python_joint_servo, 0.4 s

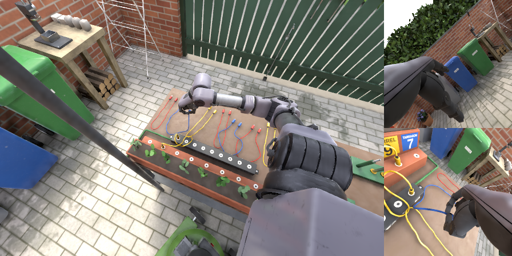R joints -8 57 113 52 -72 12, 417 -472 118, -24 -3 -97, 96 13 -24, 0, tips 14 39 108, 21 53 110, 5 44 63, -12 42 56, -28 39 52. L joints -30 24 129 1 -27 15, 416 322 138, 55 1 -83, -82 16 -54, 96, tips 15 12 123, 26 -105 124, 5 -106 125, -16 -106 122, -40 -102 103. Torso joints 526. Base. Head -63 60. Camera 190 -59 782, 23 -44 -87, -89 -45 0
right.servo_j([-0.139, 0.998, 1.968, 0.906, -1.254, 0.205])
right.gripper.move(0.000)
right.move_thumb(0.014, 0.039, 0.108)
right.move_index(0.021, 0.053, 0.110)
right.move_middle(0.005, 0.044, 0.063)
right.move_ring(-0.012, 0.042, 0.056)
right.move_little(-0.028, 0.039, 0.052)
left.servo_j([-0.524, 0.422, 2.246, 0.026, -0.478, 0.255])
left.gripper.move(0.096)
left.move_thumb(0.015, 0.012, 0.123)
left.move_index(0.026, -0.105, 0.124)
left.move_middle(0.005, -0.106, 0.125)
left.move_ring(-0.016, -0.106, 0.122)
left.move_little(-0.040, -0.102, 0.103)
torso.move(0.526)
base.move(0.000, 0.000, 0.000)
head.move(-1.099, 1.051)

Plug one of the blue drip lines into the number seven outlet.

right.servo_j([-0.295, 1.302, 1.974, 1.609, -1.020, 0.278])
right.move_thumb(0.017, 0.048, 0.103)
right.move_index(0.020, 0.043, 0.103)
right.move_middle(0.005, 0.045, 0.063)
right.move_ring(-0.012, 0.044, 0.055)
right.move_little(-0.027, 0.040, 0.051)
left.servo_j([-0.524, 0.420, 2.247, 0.025, -0.479, 0.254])
head.move(-1.098, 1.051)
